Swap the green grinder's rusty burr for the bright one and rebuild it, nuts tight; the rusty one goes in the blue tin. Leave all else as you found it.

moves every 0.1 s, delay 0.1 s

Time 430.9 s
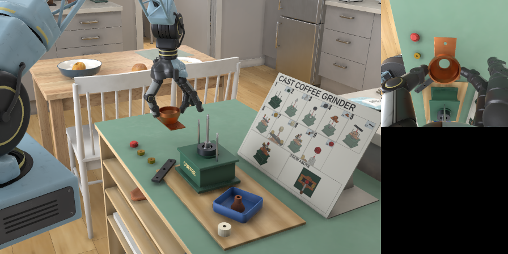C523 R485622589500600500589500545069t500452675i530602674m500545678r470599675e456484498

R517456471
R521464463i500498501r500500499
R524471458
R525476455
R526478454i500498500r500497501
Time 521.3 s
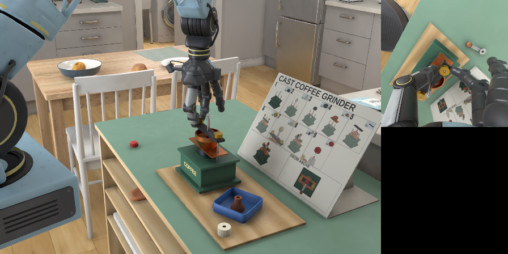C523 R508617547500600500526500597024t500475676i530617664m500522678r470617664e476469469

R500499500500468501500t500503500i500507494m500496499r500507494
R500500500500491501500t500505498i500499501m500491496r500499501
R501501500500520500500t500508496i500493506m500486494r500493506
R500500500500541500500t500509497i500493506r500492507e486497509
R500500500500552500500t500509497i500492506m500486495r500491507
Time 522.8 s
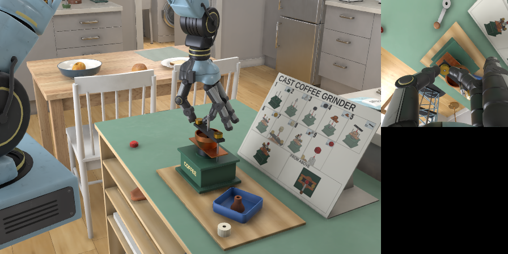C523 R508617547500600500589500454019t500479675i530601675m500521678r470601674e456468482

R500500499499481500500i500505497m500501500e510499494
R499500500500459500500t500499500m500501500
R500500500500448500500t500499500m500501500
R500500500500446500500t500497500i500505497m500501500r500502499
R499500500500446500500
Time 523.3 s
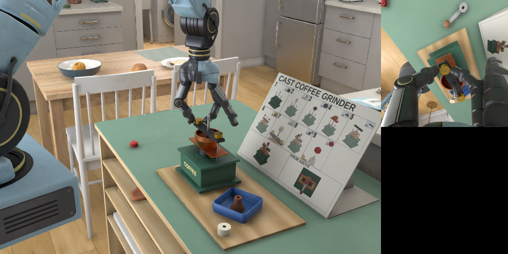C523 R508617547500600500599500516024t500476675i530603673m500523678r470603673e464468477

R500500500500446501500
R501500499500446501500
R501499500500446501500
R500500500500447500500t500501501i500518486m500498500r500520485
R500500500500447500500t500504501m500495500
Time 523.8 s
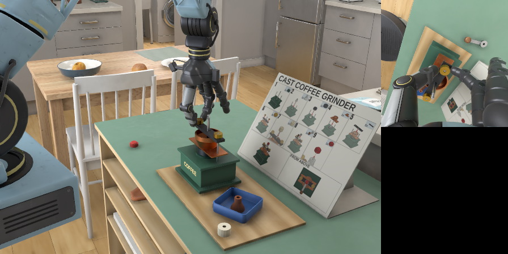C523 R508617547500600500544500590026t500475675i530610669m500524678r470607670e475469470

R499500500500450501500
R500499500500467501500t500502499i500506495m500496499
R502500500500491500500t500506498i500499500m500492497r500498502
R504500500500520499500t500512496i500494505m500485495r500492506
R505500500500541499500i500493506m500485495r500493506
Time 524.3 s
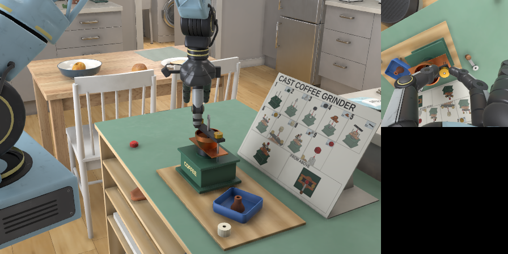C523 R507617547500600500507500600019t500477676i530621660m500519677r470621660e479470468

R504499499500552499500i500492506r500492506
R503499498500555500500i500492506r500492506
R502499498500556500500t500507497i500492506m500487495r500492506
R502500498500556499500t500506498i500492505m500488496r500492505e480497512
R501500497499555499500t500505498i500492505m500490496r500492505
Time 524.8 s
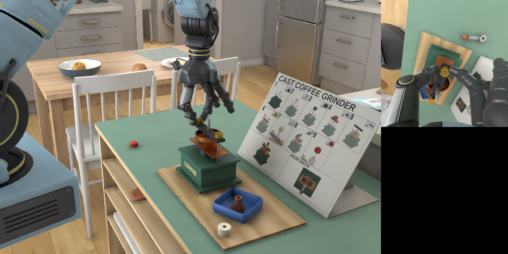C523 R507617548500600500584500554017t500479675i530610669m500520678r470609669e469468474

R501500496499555500500t500504499i500495503m500490497
R501500496500556500500i500494503r500494504
R500500496500556499500t500505498m500487495
R499500496499552499500r500497501
R499500497499534500500i500495502m500487496r500500499
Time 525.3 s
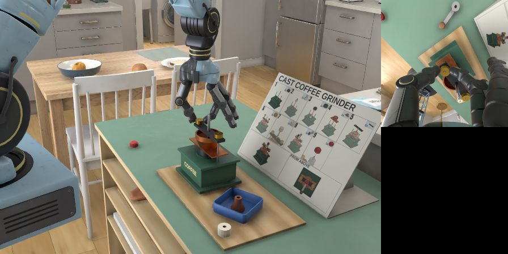C523 R508617548500600500594500465019t500479676i530601674m500521678r470601674e458468481

R498500497500515500500i500495502r500501499
Rt500506498i500495502m500486495r500497501
Rm500486495r500495502
Ri500498501
R500499500500500500500r500496502
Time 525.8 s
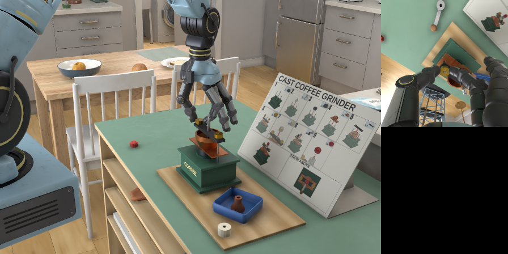C523 R508617548501600501589500454018t500479676i530595676m500520678r470597675e457468482

hold
R499499499
hold
R500500500500500500500
hold
hold
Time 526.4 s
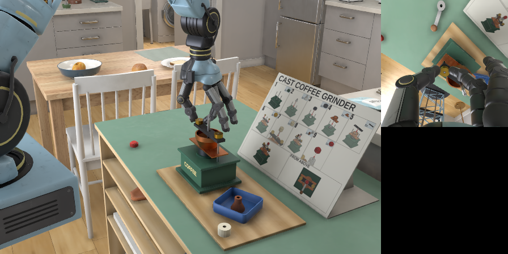C523 R509617548501600501589500455018t500479676i530595676m500519678r470595677e457468482

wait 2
R498499498500501500500t500503499m500493498
R497499496499502501500t500499500m500499500
R497500496m500501500
Rt500499500
Rt500499500m500499499
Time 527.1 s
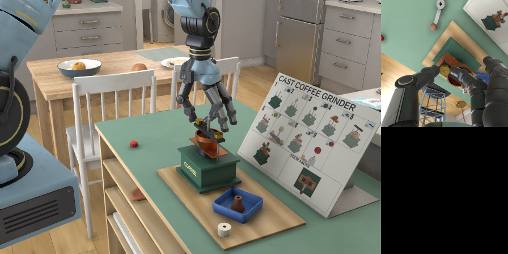C523 R508617547500600500588500453022t500477676i530595676m500523679r470595677e457468482

R499500500500500500500t500499500m500500499
Rt500495499i500502499m500503499r500502499
Rt500494500i500515492m500505500r500516492
Ri500520489m500505500r500520488
Ri500520488m500503500r500521487
Ri500516489m500501500r500515488
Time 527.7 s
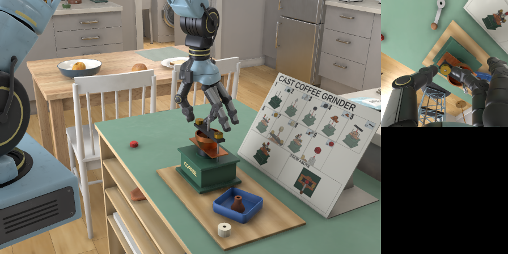C523 R508617547500600500588500453033t500472676i530610668m500528678r470610669e457468482

Ri500511491m500499500r500511491
Ri500507494
R500500499500490500500i500504496
R501500499500473500500
R501500500500460500500
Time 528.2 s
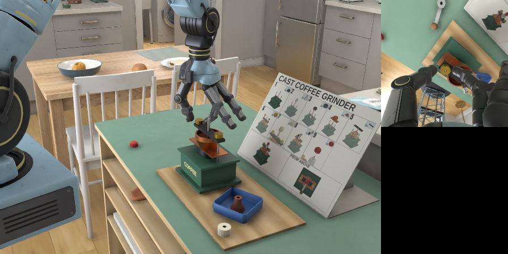C523 R508617547500600500592500461033t500471676i530624658m500527678r470619662e458468481

R502500500500455500500
R501500500500455500500
R500499500500455501500
R500499500500455501500
R501500500500455501500
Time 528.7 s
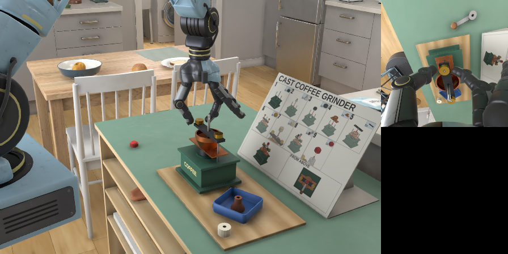C523 R508617547500600500592500538033t500471676i530624657m500527678r470619662e467468475

R501501499500465500500t500503500m500497500r500506495
R500502499500482500500t500505500m500495500
R499502500500495500500m500495500
Rt500505500m500495500
Rt500505500m500495500
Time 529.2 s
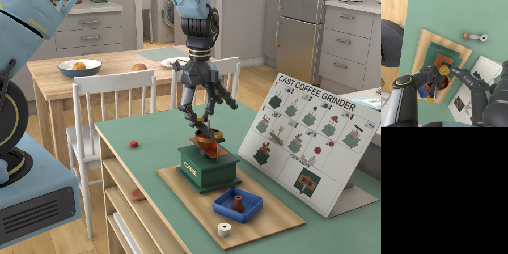C523 R508618547500600500570500572025t500475676i530624657m500523678r470624658e471469473

Rt500501500m500495500
Rt500499500m500495500
Rt500510496i500497503m500484494r500499501
Rt500522491i500494505m500469485r500495504
R500500499t500531485i500493506m500458475r500491507
Ri500492506r500492507
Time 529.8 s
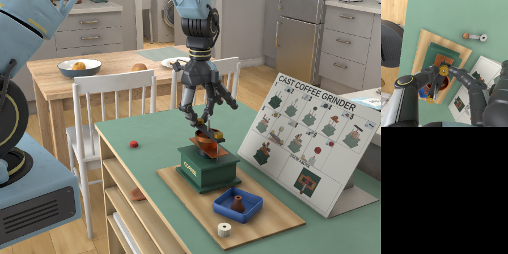C523 R508618547500600500570500571017t500478675i530621660m500518678r470621660e471469473

Ri500492506m500458475r500492506
Ri500492506r500492506
Ri500492505r500492505
Ri500492505r500492505
Ri500492505r500492505
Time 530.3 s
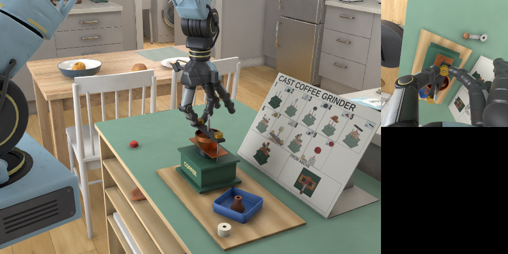C523 R508618547500600500570500571016t500478675i530609668m500518678r470609669e471469473

R501498500t500529487i500492505r500492505
Ri500492505
Ri500493504
hold
hold
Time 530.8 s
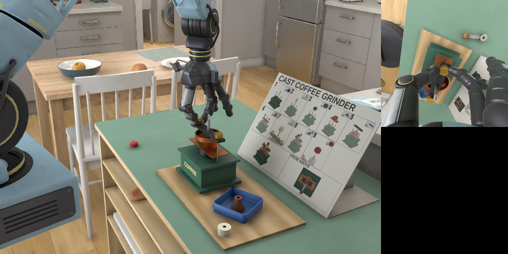C523 R508618547500600500570500571016t500478675i530598675m500518678r470600675e471469473

R500498499500505500500
R501498499500511500500
R501498500500515500500
R501498500500515500500
R501498500500515500500
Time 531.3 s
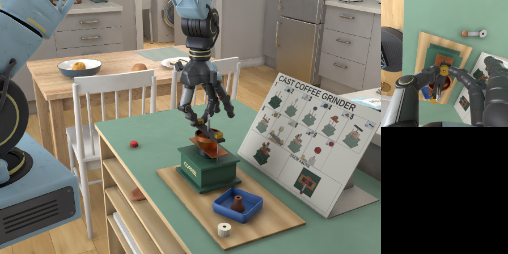C523 R508618547500600500580500560016t500479675i530597676m500518678r470600675e469468475

R500498500500515500500
R500498500500515500500
R501498500500515500500
R501498500500515500500
R500498500500515500500
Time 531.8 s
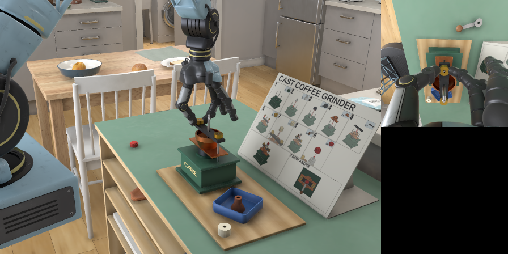C523 R508618547500600500593500537016t500478675i530597676m500518678r470600675e466468477

R500498500500515500500
R500498500500514500500
R500498500500509500500
hold
hold
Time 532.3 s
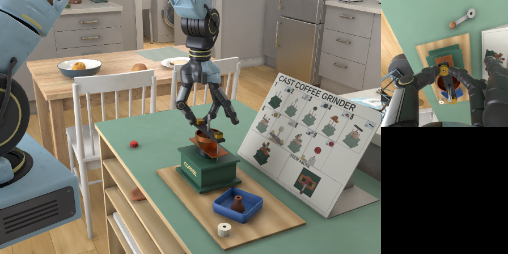C523 R508618547500600500599500517016t500479675i530597676m500518678r470600675e464468478

Rt500522491m500467483
Rt500508498m500488496
Rt500499500m500500501
Rm500501500
Rt500500499
R500500499500498500500t500500499m500500499
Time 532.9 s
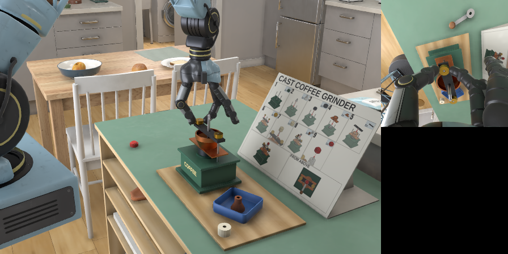C523 R508618547500600500599500517021t500476676i530597676m500520679r470600675e464468478

R500500499500489500500t500498499m500502499
R500499499500478500500t500494500i500509495m500507499r500508495
R501499500500472501500t500492500i500516491m500508499r500514491
R500499500500470501500t500494500i500516490m500505500r500518488
R500499500500470500500t500498500i500514490r500514490
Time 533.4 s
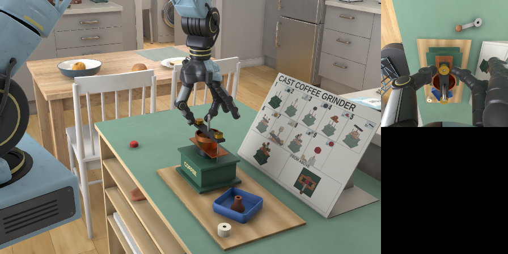C523 R509617547500600500586500551034t500470676i530612668m500527677r470612667e468468475

R499499499500472500500t500502500i500513489m500499500r500513490e513501491
R499500500500482500500t500504500m500496500
R501502500
R500502500t500504500m500496500r500502498
Rt500504500m500496500
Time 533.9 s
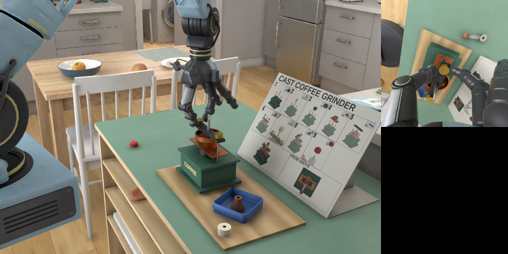C523 R508618547500600500570500572028t500473675i530620661m500524678r470624658e471469473

Rt500504500m500496500
Rt500504500m500496500
Rt500504500m500496500
Rt500499500m500500501
Rt500510497i500502498m500484494r500497503
Rt500521491i500499501m500468484r500493506
Rt500529486i500495504m500458475
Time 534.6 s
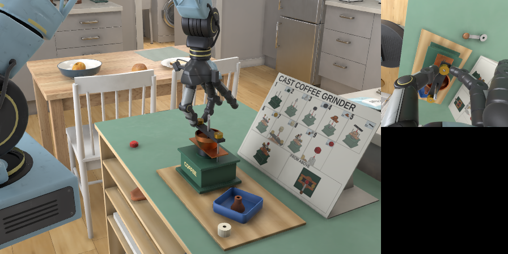C523 R508618547500600500570500571019t500477675i530620661m500519678r470624658e471469473

Ri500493505m500460477r500492506
Rt500528487i500492506m500459477r500492506
R500499500500503500500i500492506r500492506
R500499500500509500500i500492505r500492505
R500499500500513500500i500495503r500492505
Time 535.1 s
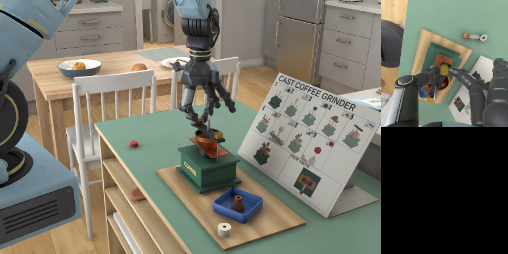C523 R508618547500600500572500570017t500479675i530610669m500518677r470612667e471469473

R500499500500515500500i500498501r500492505
R500499500500515500500i500496502r500492505
R500499500500515500500
R500499500500515500500
R500499500500515500500i500496502r500498501
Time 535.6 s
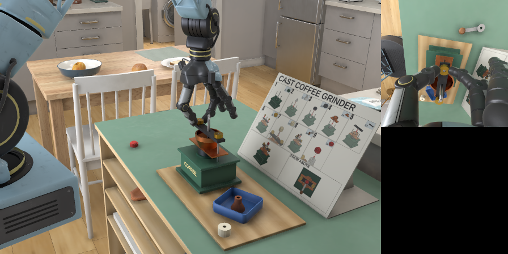C523 R508618547500600500587500549017t500479675i530603673m500518677r470601674e468468475

R500499500500515500500
R500499500500515500500i500496502r500499500
R500499500500515500500
R500499500500515500500i500497501r500498500
R500499500500512500500i500497501r500497501
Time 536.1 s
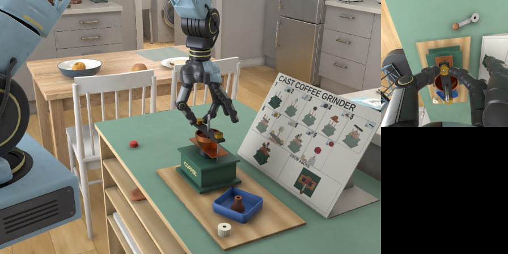C523 R508618547500600500597500525017t500479675i530599675m500518677r470599675e465468477

Rr500496502
Ri500498501
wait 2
Rt500514495m500477491
Rt500499500i500501500m500499500r500501500
Rm500501500
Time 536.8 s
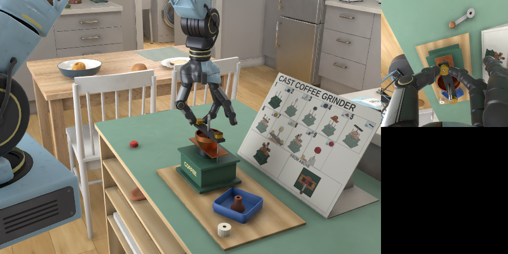C523 R508618547500600500599500517017t500478675i530595676m500519677r470595677e464468477

hold
Rt500500499m500500499
R500500500500498500500t500499499m500500499
R501499500500489500500t500496500m500503500
R500499500500478500500t500496500m500504500
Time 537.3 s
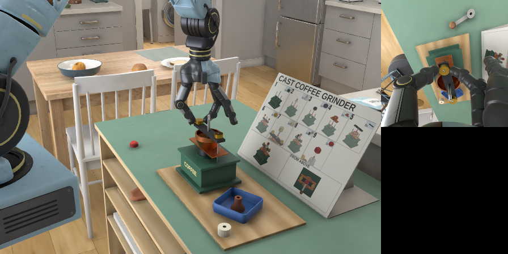C523 R508618547500600500597500523023t500475675i530596676m500521677r470596677e465468477

R500499500500472500500m500503500
R500499499500470501500i500508495m500503500r500508495
R500499500499470501500i500515491r500518489
R501499499500473500500t500500501i500527481m500500501r500528481
R499501500500483500500t500503501m500497501
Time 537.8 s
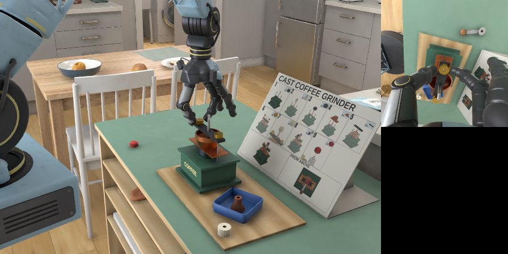C523 R509617547500600500574500567030t500472675i530610668m500525677r470611667e470468473

R499502499500493500500i500515489
Rt500504500m500495500
Rt500505500m500494500
Rt500505500
Rt500504499i500499501m500492497
Rt500515494i500496503m500476489r500496503
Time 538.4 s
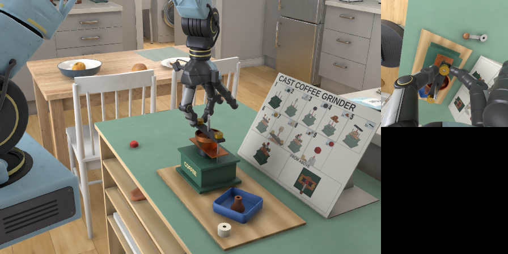C523 R508618547500600500570500572021t500476676i530625657m500521679r470624657e471469473

Rt500525488i500493506m500461478r500493506
Rt500528486i500492507m500457475r500493506
Rt500528486i500492506r500492506
Rt500528487i500492506m500457476r500492506
Ri500492506r500492506
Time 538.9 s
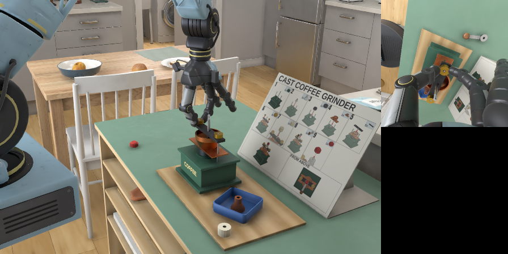C523 R508618547500600500570500572017t500478675i530614666m500519677r470614665e471469473

Ri500492505r500492505
R501499500500504500500i500492505r500492505
R501499500500509500500i500496503r500493504
R500499500500513500500i500495503r500493504
R500499500500515500500
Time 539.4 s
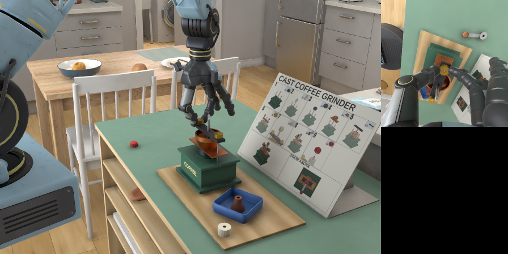C523 R508618547500600500576500565017t500478675i530607671m500519677r470604672e470468474

R500499500500516500500i500501499r500495503
R501498500500516500500
R500498500500515500500
R501499500500515500500
R500499500500515500500
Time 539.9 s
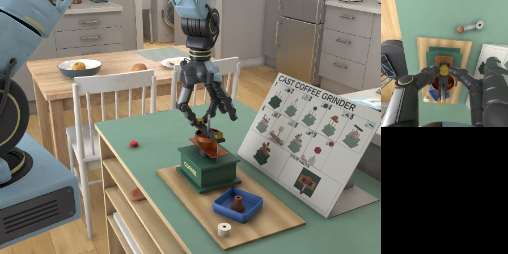C523 R508618547500600500591500542017t500478675i530602674m500519677r470599675e467468476

R500499500500516500500
R500499500500516500500
R501499500500515500500
R501499500500512500500
hold
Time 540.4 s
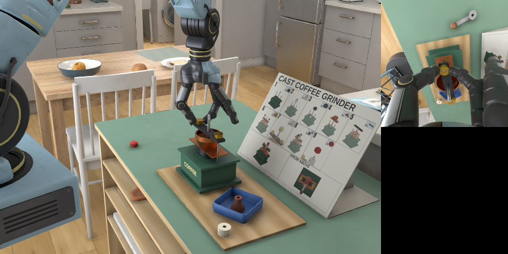C523 R508618547500600500598500519018t500478675i530603674m500519677r470599675e464468478

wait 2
Rt500515494i500503498m500477490
Rt500501500i500501500m500499500
R500499500t500499500m500501500
R500499500
Rt500500499
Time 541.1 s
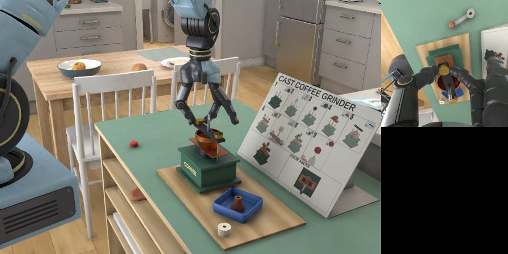C523 R508618547500600500599500517023t500475676i530603673m500521678r470599675e464468478

Rt500499499m500500499r500502499
Rt500496500i500504497m500506500r500506497
Rt500491500i500513491m500511500r500514491
Rt500488500i500517488m500512500r500518488
Rt500492500m500508500r500517488
Rt500496500i500510492m500503500r500513490
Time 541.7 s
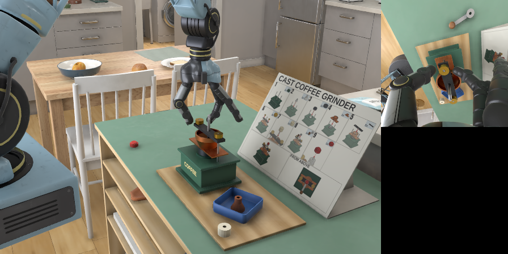C523 R508618547500600500599500517044t500465676i530618663m500532678r470616664e464468478

Ri500506495r500508493
R499501500i500504496
Rr500504496
Ri500502498
hold
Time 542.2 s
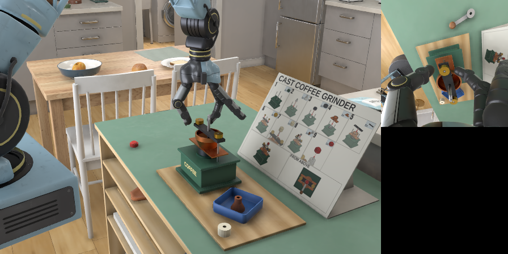C523 R508618547500600500599500517045t500464676i530621660m500533678r470621661e464468478

Ri500503497
R501494499i500505496e502498495
R501483499
R503471494500497500500i500504496
R505463488500491500500i500501499
R509468481500486500500t500503500m500497500r500504496
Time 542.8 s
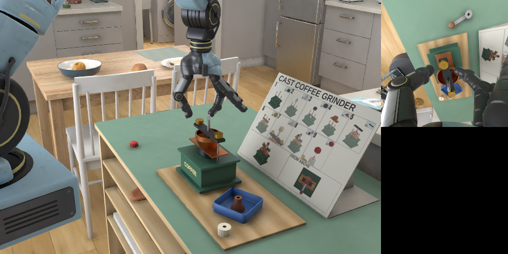C523 R509608545501600500598499522045t500464676i530625657m500533678r470621660e462463472

R514480476499483501500t500504500m500495500
R515491473499481501500t500504500
R514496473499480501500t500502500m500497499r500504496
R514496473500480500500t500511497i500496504m500484495r500502499
R513496473500481500500t500502500i500500499m500499500r500505496
